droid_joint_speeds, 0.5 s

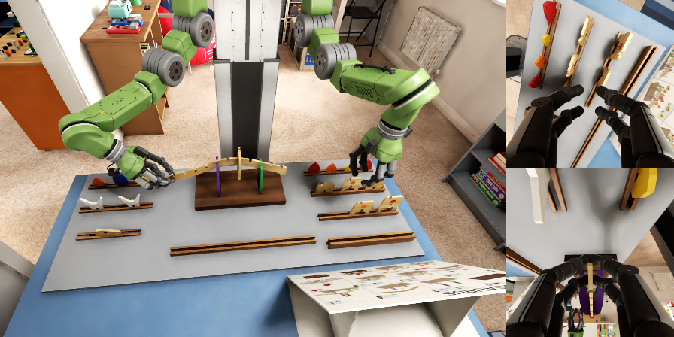R joints 34 -5 62 34 157 145 -85, 456 -291 85, 0 64 -77, -100 0 0, 0, tips 18 -5 145, 18 4 145, -18 9 146, -18 -7 146. L joints 8 4 65 42 59 -146 -108, 555 261 171, -1 -1 -100, 93 36 -1, 17, tips 18 16 146, 18 -17 147, -18 -17 147, -18 17 147. Torso joints 755. Base. Camera 987 -115 698, -67 10 -74, 11 99 4

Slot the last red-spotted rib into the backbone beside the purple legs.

[0.00, 0.00, 0.00, 0.00, 0.00, 0.00, 0.00, 1.00, 0.000, 0.000, 0.000, 0.000, 0.000, 0.000, 0.000, 0.000, 0.000, 0.000, 0.000, 0.000, 0.29, 0.49, -0.67, 0.05, -0.21, 0.27, -1.08, 0.86, 0.000, 0.000, 0.000, 0.000, 0.000, 0.000, 0.000, 0.000, 0.000, 0.000, 0.000, 0.000, 0.000, 0.000, 0.000, 0.000]
